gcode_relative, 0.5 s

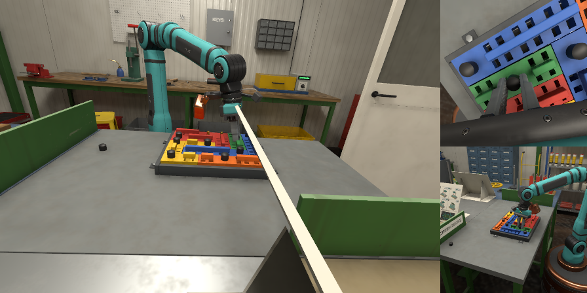R 542 175 54, 12 16 -98, 80 -60 0, 21. Camera 1130 -166 303, -83 40 -39, 40 91 7

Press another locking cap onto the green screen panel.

G91 G1 X-0.9 Y0.2 Z0.4 A0.1 B-0.3 C0.0 S37.0
